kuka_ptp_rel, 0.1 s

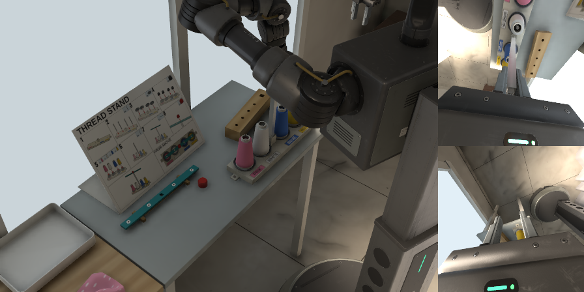R joints 120 37 -127 96 -70 21 -135, 549 -340 327, 0 0 -100, -99 -17 0, 38. L joints 106 20 -105 120 -65 3 120, 450 84 284, 6 -17 -98, 94 34 0, 16. Torso joints 804. Camera -676 965 1309, 63 -38 -68, -51 -86 0

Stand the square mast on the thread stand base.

R: PTP_REL {A1 -0.04, A2 -0.05, A3 -0.01, A4 -0.10, A5 0.01, A6 0.03, A7 -0.04}
L: PTP_REL {A1 -0.08, A2 -0.01, A3 -0.05, A4 -0.10, A5 0.01, A6 -0.06, A7 -0.11}
L: GRIP(39.8)
